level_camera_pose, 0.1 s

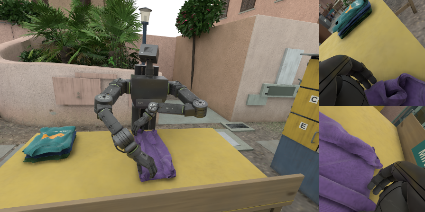R -21 519 567, 2 100 0, 100 -2 -9, 37, tips 13 14 104, 18 64 105, 3 64 105, -10 63 102, -24 63 92. L -105 515 923, -1 100 -1, 89 2 45, 37, tips 13 -14 104, 18 -64 105, 3 -64 105, -11 -63 102, -24 -64 92. Base. Camera 1329, 2 32 95, 100 -7 0
R495630392502600500600498491037t500500500i500500500m500500500r500500500l500500500 L474629481499600499589502545037t500500500i500500500m500500500r500500500l500500500 B500500500

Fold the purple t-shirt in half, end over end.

R496630392502600500600498491036t500501500i500499500r500501500l501502499 L475629481499600499589502545036t500499500i500501500m500501500r500499500l501498499
